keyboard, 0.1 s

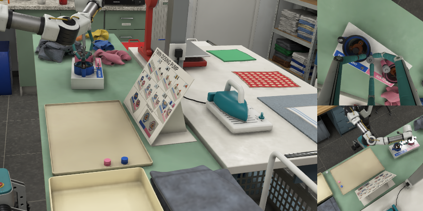R -346 626 1981, -1 100 1, -24 -1 97, 29, tips 0 -21 199, 18 5 199, -16 16 200. Base. Camera 752, 3 40 92, 100 -7 0

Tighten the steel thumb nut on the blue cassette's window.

> z8 index 0 1 1 middle 0 -1 0
